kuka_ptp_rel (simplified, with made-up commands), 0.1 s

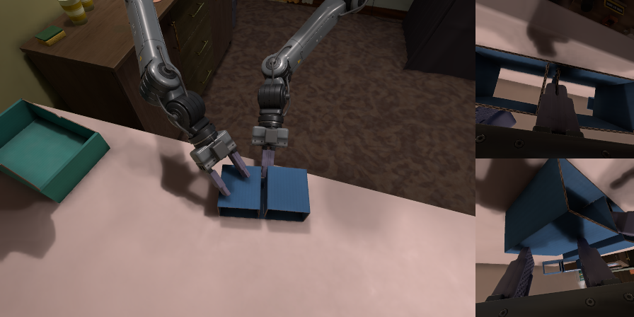R joints 24 21 -41 67 -32 -15 24, 574 -78 87, 47 55 -69, -77 64 0, 60. L joints 7 -5 -48 58 39 -15 22, 519 4 44, 85 -2 -53, 0 100 -4, 3. Torso joints 611. Base. Camera 856 -46 641, -53 -5 -84, -8 100 0

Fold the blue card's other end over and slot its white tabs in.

L: PTP_REL {A1 0.10, A2 -0.13, A3 0.06, A4 -0.53, A5 -0.09, A6 0.32, A7 0.21}
L: GRIP(5.5)
